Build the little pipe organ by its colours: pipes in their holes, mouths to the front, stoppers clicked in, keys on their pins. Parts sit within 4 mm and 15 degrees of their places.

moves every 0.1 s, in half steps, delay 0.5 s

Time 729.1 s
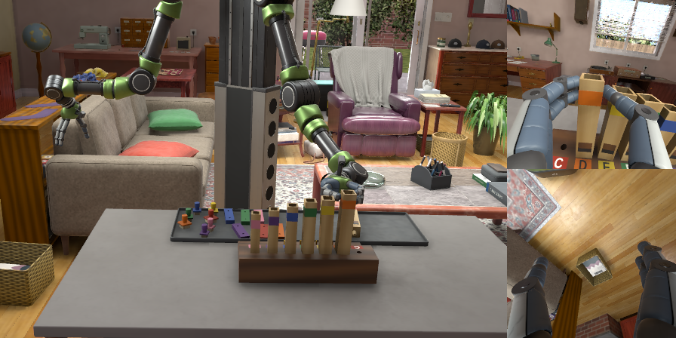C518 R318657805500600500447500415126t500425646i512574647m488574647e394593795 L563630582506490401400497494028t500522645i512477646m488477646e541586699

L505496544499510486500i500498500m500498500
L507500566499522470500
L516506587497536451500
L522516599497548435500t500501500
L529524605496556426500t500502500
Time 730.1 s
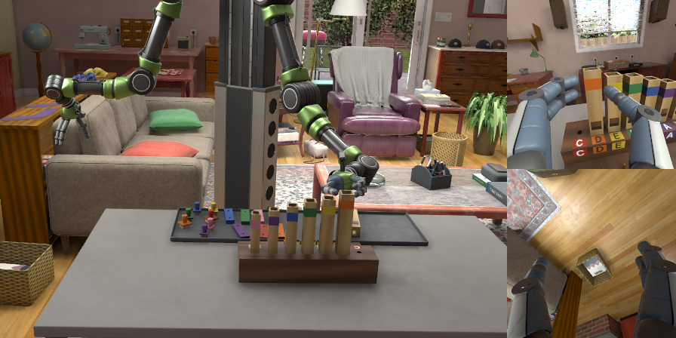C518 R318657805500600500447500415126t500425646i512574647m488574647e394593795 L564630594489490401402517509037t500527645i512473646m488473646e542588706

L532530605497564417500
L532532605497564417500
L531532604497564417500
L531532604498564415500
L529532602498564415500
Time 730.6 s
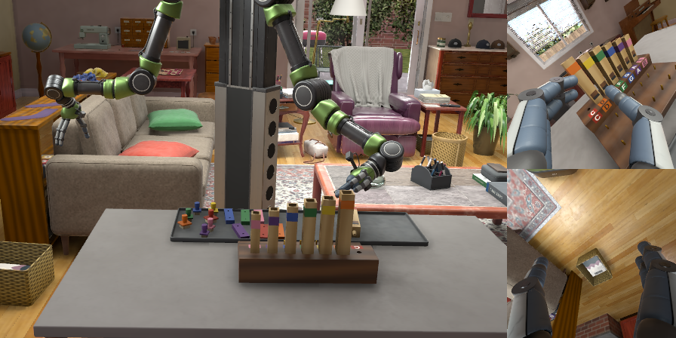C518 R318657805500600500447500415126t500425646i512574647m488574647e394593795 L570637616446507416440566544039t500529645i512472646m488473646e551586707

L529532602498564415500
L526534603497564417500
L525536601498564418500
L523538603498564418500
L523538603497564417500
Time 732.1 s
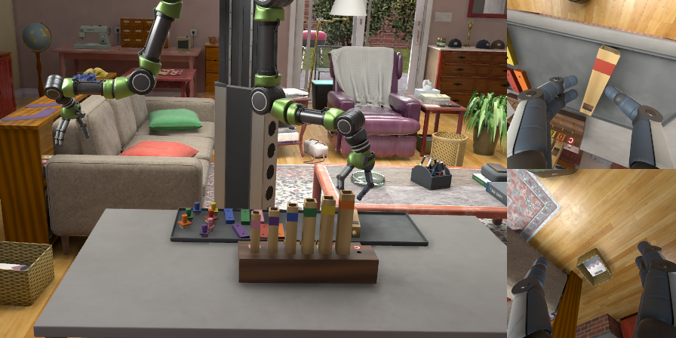C518 R318657805500600500447500415126t500425646i512574647m488574647e394593795 L586662675481597482598519503039t500529645i512472646m488473646e516597739

hold
hold
hold
hold
L503502500
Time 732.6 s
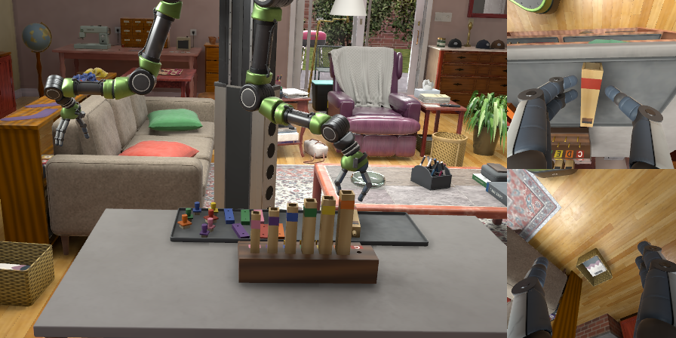C518 R318657805500600500447500415126t500425646i512574647m488574647e394593795 L587666680498599483599500489039t500529645i512472646m488473646e507596747

L504502501
hold
L504502501
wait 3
L500514500t500503500i500498500m500497500
L498528499498500499500
L498538499
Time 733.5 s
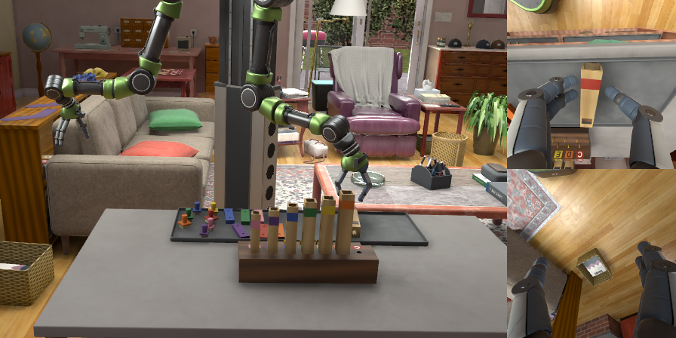C518 R318657805500600500447500415126t500425646i512574647m488574647e394593795 L587666681498599483599500489039t500529645i512472646m488473646e507596747

L498540499
L500536500
L502530501
L502520501
hold
hold
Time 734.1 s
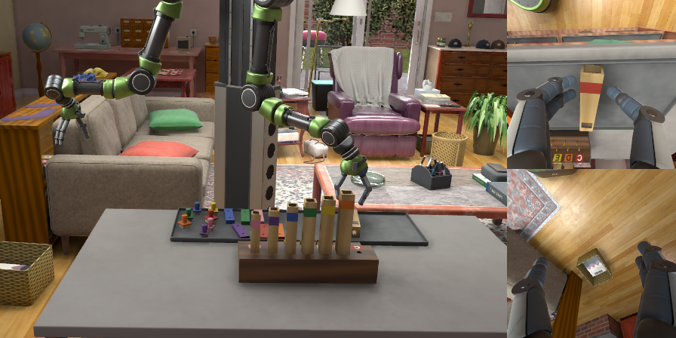C518 R318657805500600500447500415126t500425646i512574647m488574647e394593795 L587670680498598483599500490044t500531645i512470646m488470646e507596747

hold
hold
Lt500495500i500504500m500505500
L502502501
Lt500495500i500504500
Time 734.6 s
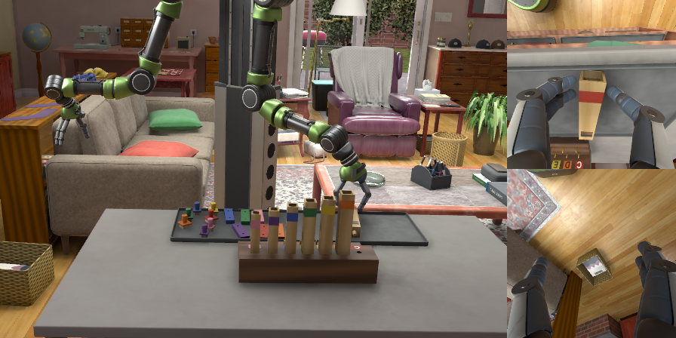C518 R318657805500600500447500415126t500425646i512574647m488574647e394593795 L587675680499598483599500490045t500532645i512470646m488470646e508596746

Lt500495500i500504500m500505500
Lt500498500i500501500m500501500
L503498500t500491497i500507498m500507498
L503488500t500483493i500513496m500513496
L501472498499500502500t500479492i500516495m500516495
L501448490495492512500t500481493
L501428480492480522500i500516496m500517495
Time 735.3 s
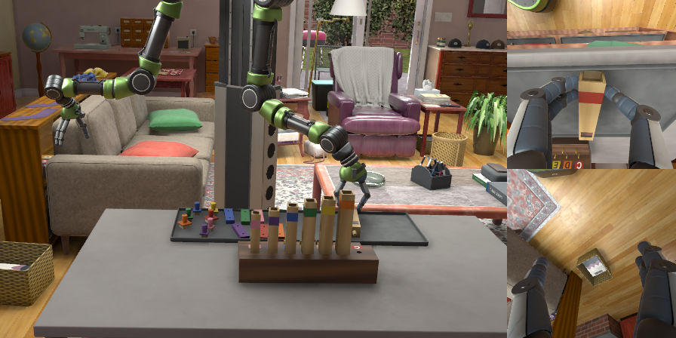C518 R318657805500600500447500415126t500425646i512574647m488574647e394593795 L587675680499598483599499490034t500526646i512475646m488475647e508596746

L501416459484462538500
L499414439478448554500
L497418422476438566500
L498422412475434573500
L497426407477432574500
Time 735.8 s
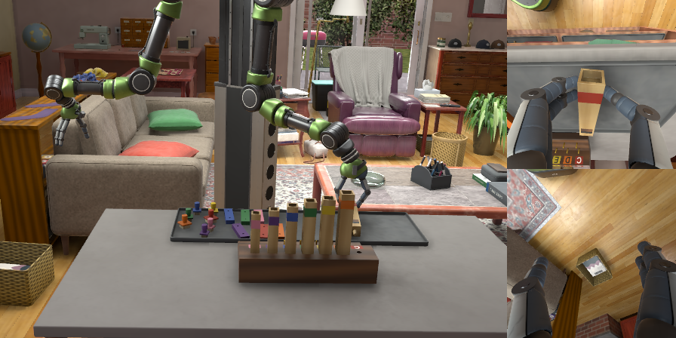C518 R318657805500600500447500415126t500425646i512574647m488574647e394593795 L587671679497598482600502491030t500523644i512475646m488476646e507596746

L497428407477432577500
L495432407481432578500
L495434407483432580500
L492436407484434581500
L492438407486434579500
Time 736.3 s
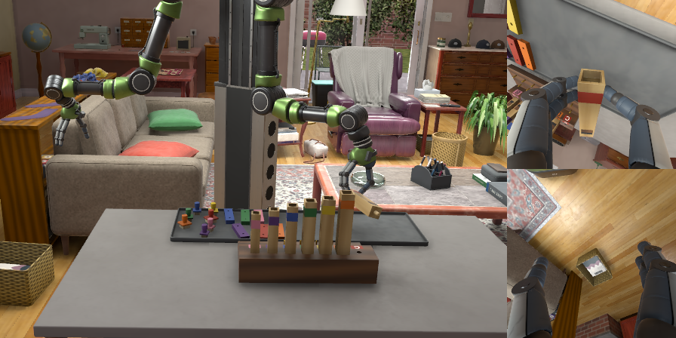C518 R318657805500600500447500415126t500425646i512574647m488574647e394593795 L586657668475590465592533519030t500523644i512476646m488476646e517597738

L490440406489434582500
L490442406490436583500
L490444403492436584500
L488444402492438584500
L487446400496438586500
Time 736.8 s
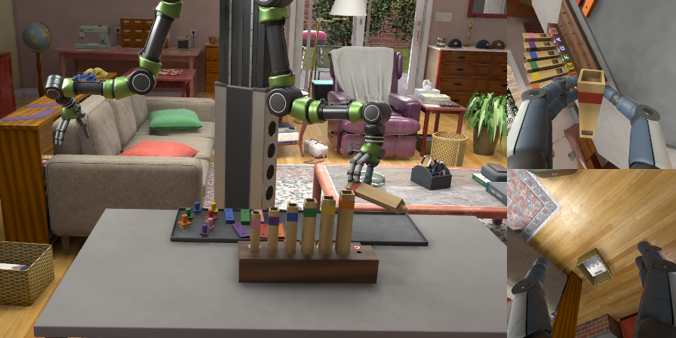C518 R318657805500600500447500415126t500425646i512574647m488574647e394593795 L583642647456562436542578547030t500523644i512476646m488476646e531596727

L485446399498440587500
L485446396499442588500
L484448395499442588500
L483450392501444589500
L480454390502446591500t500482494i500517494m500517494
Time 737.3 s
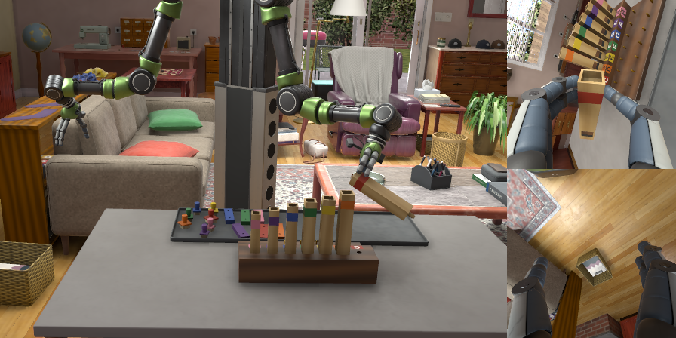C518 R318657805500600500447500415126t500425646i512574647m488574647e394593795 L581631628462534414475586545030t500523644i512476646m488476646e539593721

L480458387503448593500
L477468387504452589500
L480480402504460576500
L485488425502470559500
L490494455500480537500
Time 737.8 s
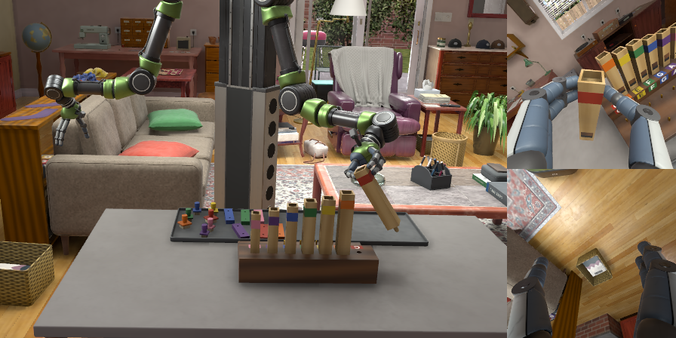C518 R318657805500600500447500415126t500425646i512574647m488574647e394593795 L579622609480519404424558527030t500523644i512476646m488476646e541592716

hold
L498498493
hold
hold
L502498501500500500500
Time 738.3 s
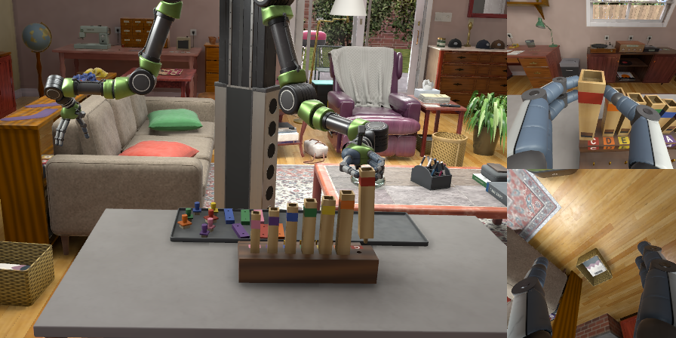C518 R318657805500600500447500415126t500425646i512574647m488574647e394593795 L575616587501517401400506500030t500523644i512476646m488476646e540590710

hold
L500500500
L495508491501498498500
L493518481
L493524481501498498500
L495524488501498498500
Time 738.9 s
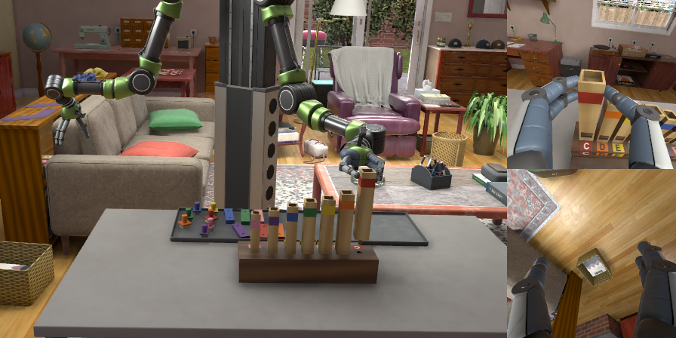C518 R318657805500600500447500415126t500425646i512574647m488574647e394593795 L575616586504517401400500496030t500523644i512476646m488476646e539590709

L498524496
L502526501502500501500
L506528502500500503500
L509528502501500506500
L507520504
hold
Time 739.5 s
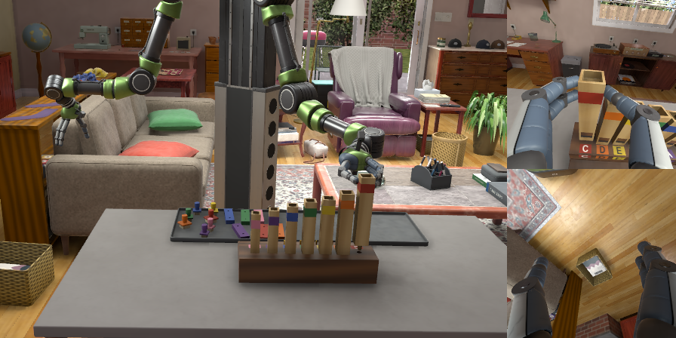C518 R318657805500600500447500415126t500425646i512574647m488574647e394593795 L574619583505517402400501495030t500523644i512476646m488476646e540589707

hold
L502502501
hold
hold
Lt500486496i500512496m500513496
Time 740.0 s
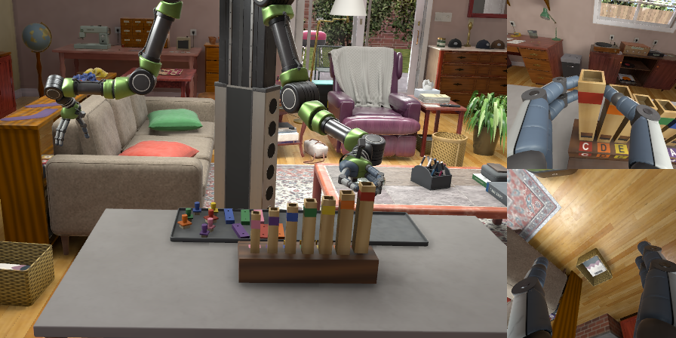C518 R318657805500600500447500415126t500425646i512574647m488574647e394593795 L575624582505518402400499495030t500523644i512476646m488476646e542588705

Lt500495499i500504499m500504499
L502498504t500501500i500499500m500499500
L502498507t500502500i500498500m500498500
L503494513t500503500i500497500m500497500
L498492522497502497500
L488490537493512489500
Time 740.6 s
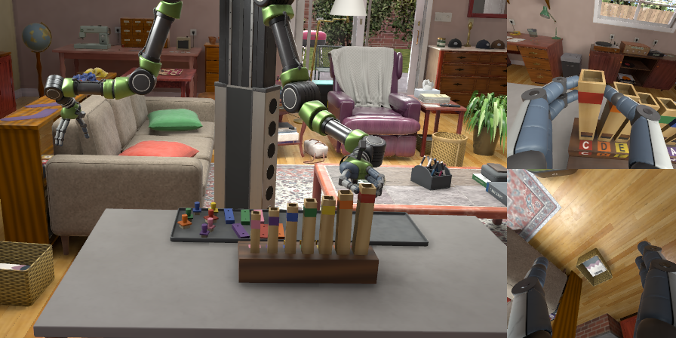C518 R318657805500600500447500415126t500425646i512574647m488574647e394593795 L575625583505518402400499495030t500523644i512476646m488476646e542588704

L473492551485526477500
L453502562477544462500
L436514567467560449500
L422524565461570441500t500501500m500499500
L415530562459576437500t500502500i500499500
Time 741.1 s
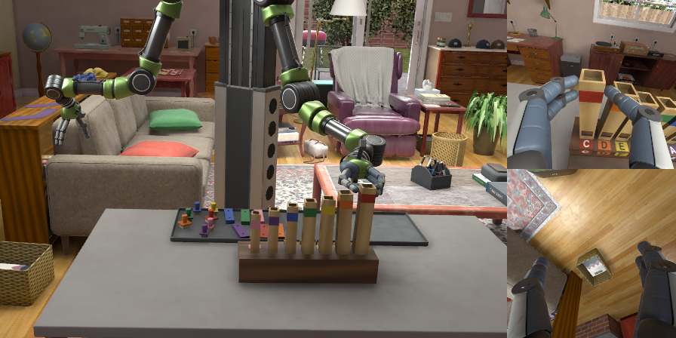C518 R318657805500600500447500415126t500425646i512574647m488574647e394593795 L575624584504518402400499495037t500527645i512473646m488473646e541589706

L412532559457578436500
L408532556459580434500
L407532555459580434500
L405532554459580434500
L404534553459578434500
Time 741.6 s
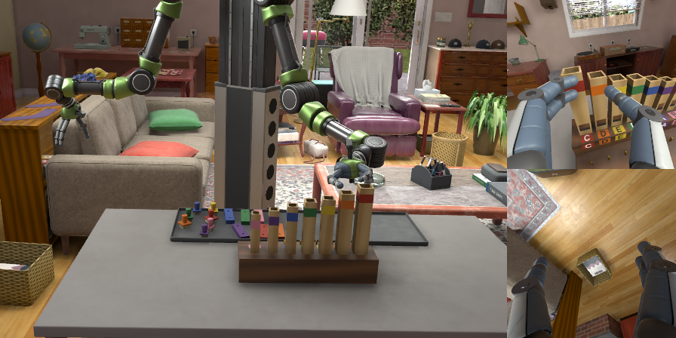C518 R318657805500600500447500415126t500425646i512574647m488574647e394593795 L566625594480505402405524520039t500528645i512472646m488472646e542589708

L405532551459578434500
L405532548459578434500
L405532548460578433500
L405532548460578433500
L402532548460578433500
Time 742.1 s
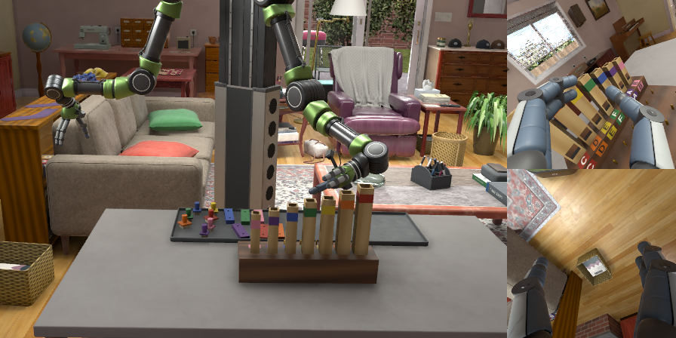C518 R318657805500600500447500415126t500425646i512574647m488574647e394593795 L549631604439499421439564546041t500530645i512471646m488472646e545586702

L402532548459578434500
L399532549459578434500
L399534549459578434500
L398534547459578434500
L396534549457578436500
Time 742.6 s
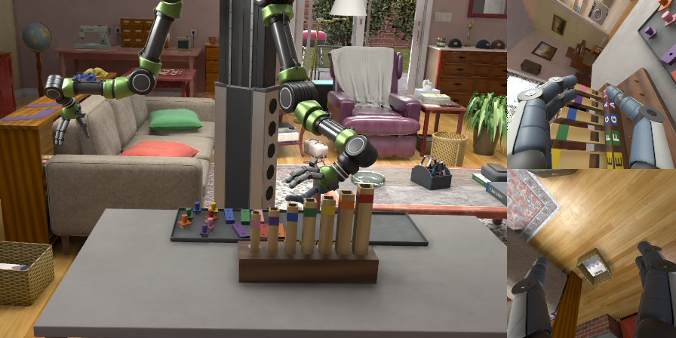C518 R318657805500600500447500415126t500425646i512574647m488574647e394593795 L528639615409519463504592539041t500530645i512471646m488472646e538588701

L396534549457576436500
L396536549457576436500
L396536549457576436500
L396540549457578436500
L398542550457578436500
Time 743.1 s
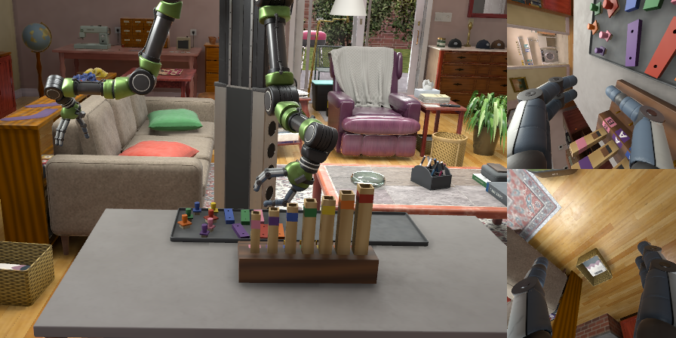C518 R318657805500600500447500415126t500425646i512574647m488574647e394593795 L509646625416555500555584498041t500530645i512471646m488472646e525592708

L401546550457576436500
L405548548459574437500
L423544540466562448500
L442536529474548460500
L466524519484530476500
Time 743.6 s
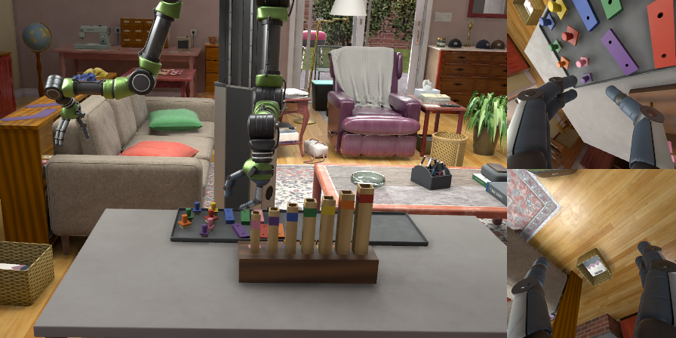C518 R318657805500600500447500415126t500425646i512574647m488574647e395593795 L492653633448584515570552451041t500530645i512471646m488472646e515596721

hold
hold
hold
hold
hold
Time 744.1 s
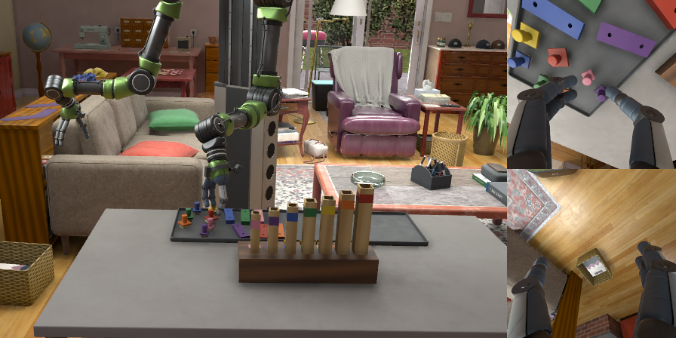C518 R318657805500600500447500415126t500425646i512574647m488574647e395593795 L474663642495600504546506412041t500530645i512471646m488472646e513597729

L503508500t500496500i500504500m500504500
L501516498499500502500
L503522497i500504500m500504500
L503526497t500496500i500504500m500504500
L503530497t500496501i500504501m500504501
L501534498t500499500i500501500m500501500
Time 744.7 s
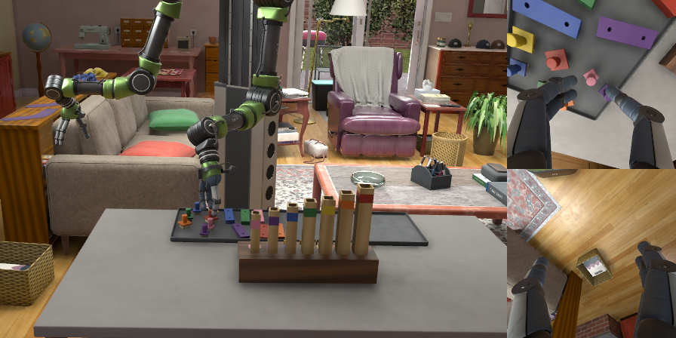C518 R318657805500600500447500415126t500425646i512574647m488574647e394593795 L472665643500600500540500408041t500530645i512471646m488472646e512597730

L503534500t500492497i500506498m500507498
L503530500t500497499i500503499m500503499
L503520500t500492498i500507499m500507499
Lt500504502i500498501m500498501
Lt500504502m500497501
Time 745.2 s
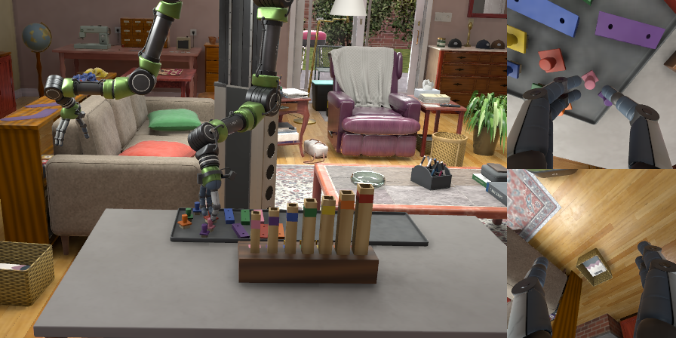C518 R318657805500600500447500415126t500425646i512574647m488574647e394593795 L472670643500600500540500408029t500523645i512478647m488478647e512597729

L502500501
hold
hold
hold
L502500501t500496500i500503500m500504500
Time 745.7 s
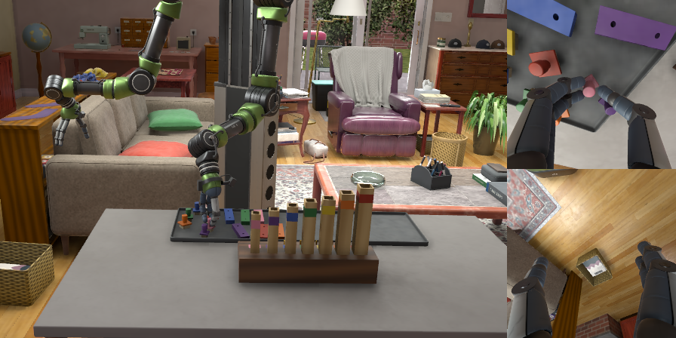C518 R318657805500600500447500415126t500425646i512574647m488574647e394593795 L472674642500600500540500408020t500519644i512482646m488482646e511597728

L502502501t500495500i500504500
Lt500495500m500505500
Lt500495500i500504500m500505500
L503500500t500495500i500504500m500505500
Lt500495500i500504500m500505500
Lt500495500i500504500m500505500
L503496500t500499499i500501500m500501500
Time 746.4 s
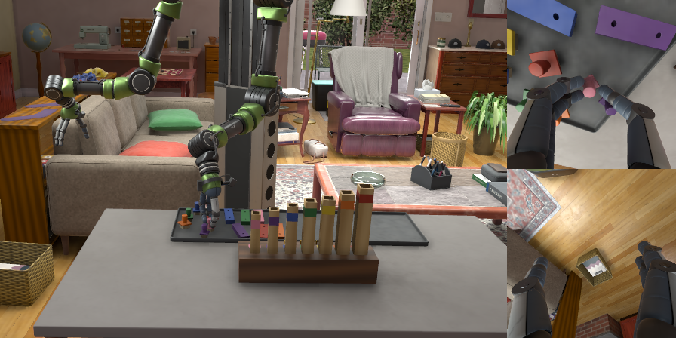C518 R318657805500600500447500415126t500425646i512574647m488574647e394593795 L472675643500600500540500408019t500518646i512482646m488483646e511597728

L502488501t500494497i500504498m500504498
L503474500t500488494i500508496m500509496
L509446489500496500500t500485493i500511496m500511495
L519422471500492500500
L533404442502486501500i500511496
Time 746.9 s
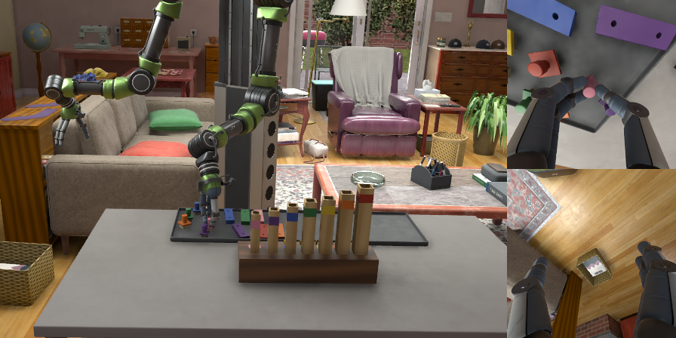C518 R318657805500600500447500415126t500425646i512574647m488574647e394593795 L472675642500600500540500408010t500513646i512485647m488488647e511597728

L547398416502480501500t500488495
L557398394502476501500
L566404383502474501500
L569408377502474501500
L570410373503472503500
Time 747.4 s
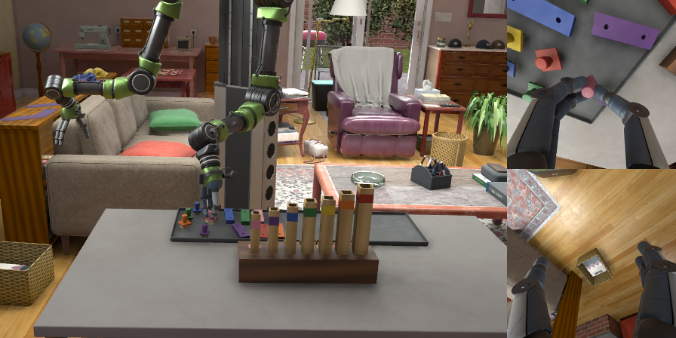C518 R318657805500600500447500415126t500425646i512574647m488574647e394593795 L473667640500600500542500409006t500511644i512486646m488489646e512597728

L571414372503472500500
L571416372502472501500
L571418369502474501500
L572422367502474501500
L572428364502474501500
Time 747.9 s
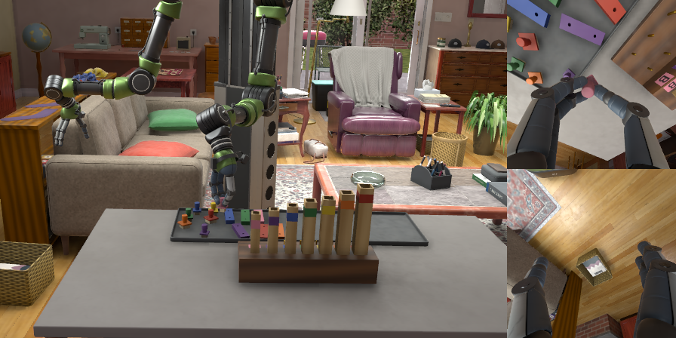C518 R318657805500600500447500415126t500425646i512574647m488574647e394593795 L483648620498600501556502417006t500511644i512486646m488489646e508594716

L569438367502474501500
L558454387502478501500
L543472414500482500500t500489495i500512495
L528484448
hold
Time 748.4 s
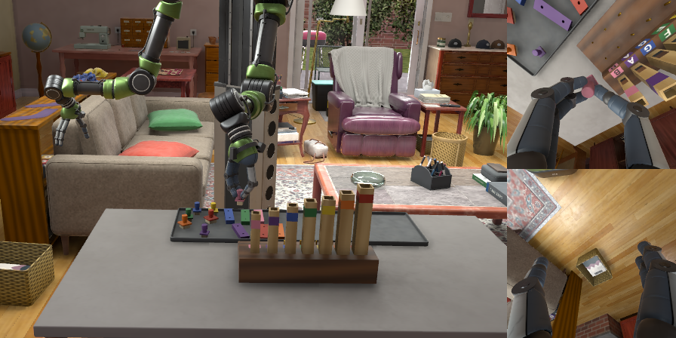C518 R318657805500600500447500415126t500425646i512574647m488574647e395593795 L496633595497600502570504428006t500511644i512486646m488489646e506585692

hold
L503498500
hold
hold
L501514498502504504500
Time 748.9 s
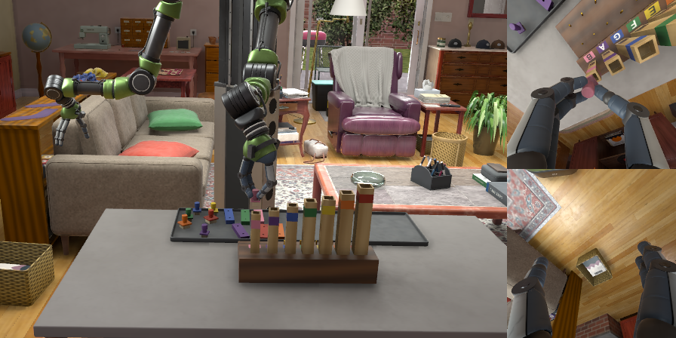C518 R318657805500600500447500415126t500425646i512574647m488574647e395593795 L505627576496600503578505438006t500511644i512486646m488489646e507570671

L501526498503508505500
L501530498503508505500
L502524501
L502520501
L500518503
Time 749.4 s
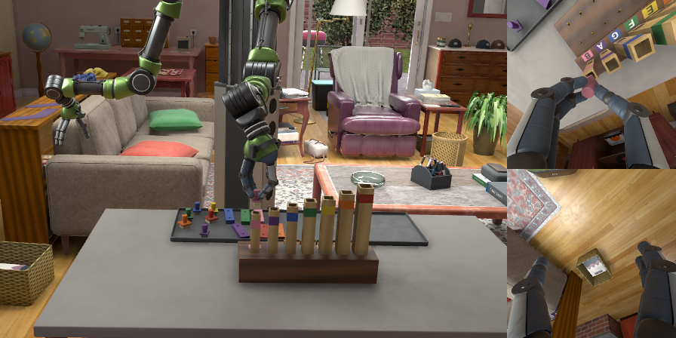C518 R318657805500600500447500415126t500425646i512574647m488574647e395593795 L506626575496600503578504438006t500511644i512486646m488489646e507568670

L500514503
hold
hold
hold
hold
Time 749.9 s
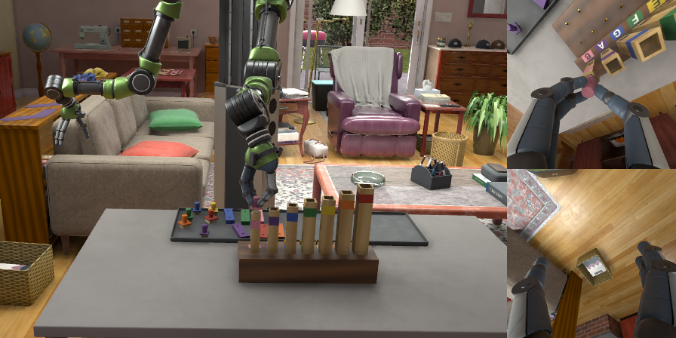C518 R318657805500600500447500415126t500425646i512574647m488574647e395593795 L506631575494600505576508435006t500511644i512486646m488489646e508567669

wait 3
L503496503
hold
hold
Lt500490496i500513495m500510496
L500498503
hold
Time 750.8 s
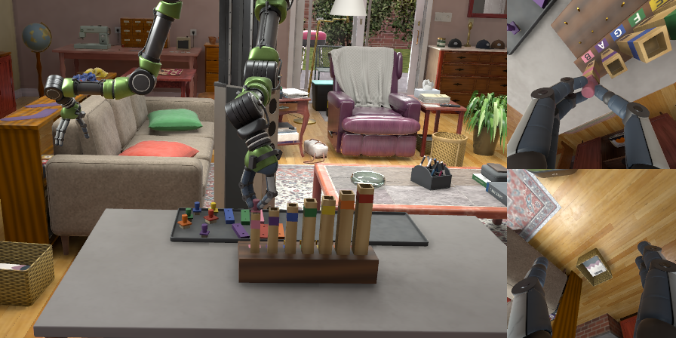C518 R318657805500600500447500415126t500425646i512574647m488574647e395593795 L505633575494600505576507435006t500511644i512486646m488489646e508567669

hold
L500512503500494500500t500483492i500517492m500514493
L502524504500488500500t500482491i500518492m500515493
L503534503500488500500t500481491i500519491m500515493
L503536503
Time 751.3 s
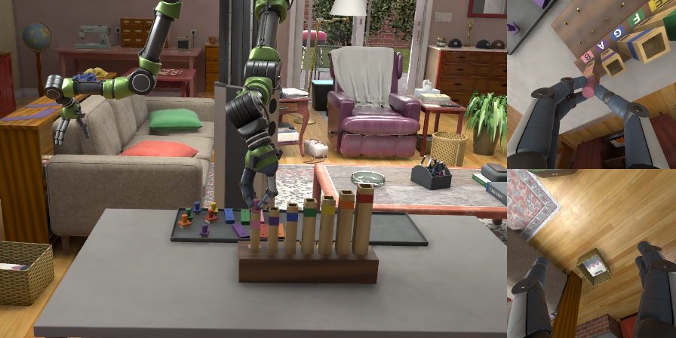C518 R318657805500600500447500415126t500425646i512574647m488574647e395593795 L506633575494600505576507435006t500511644i512486646m488489646e508567669

L502536504
L502532504t500480490i500516494
L502520504
L502510504
L502508504
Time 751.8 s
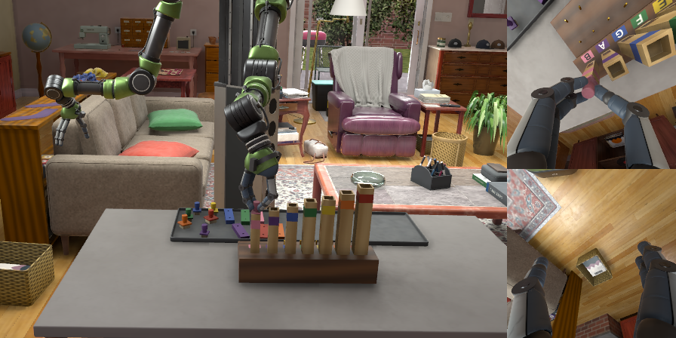C518 R318657805500600500447500415126t500425646i512574647m488574647e395593795 L506634575494600504579507439005t500511644i512487645m488490645e508566668

hold
L502508507
hold
hold
hold
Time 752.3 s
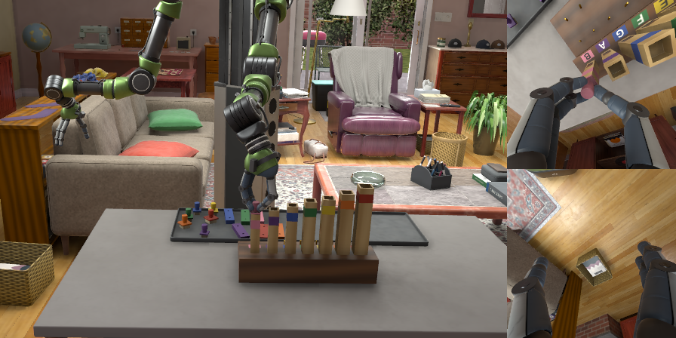C518 R318657805500600500447500415126t500425646i512574647m488574647e394593795 L506635575494600504579507440005t500510643i512486645m488490645e507565667

Lt500486493i500513495m500511495
Lt500495498i500505499m500504499
L502506504t500501500i500499500m500499500
Lt500502500i500498500m500498500
L502496504t500503500i500497500m500497500
L501478506t500503500i500496500m500496500
L499448517t500509501i500494500m500491501
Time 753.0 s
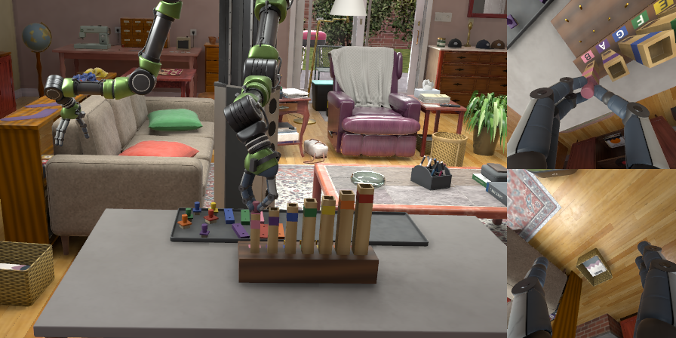C518 R318657805500600500447500415126t500425646i512574647m488574647e395593795 L506635575494600504580507440005t500510643i512485645m488490645e508566668

L495418537i500495501m500492501
L484406572498502499500t500506501i500499501
L470410608
L451444636498504496500t500501501
L435484649t500501501
L421530648500504497500
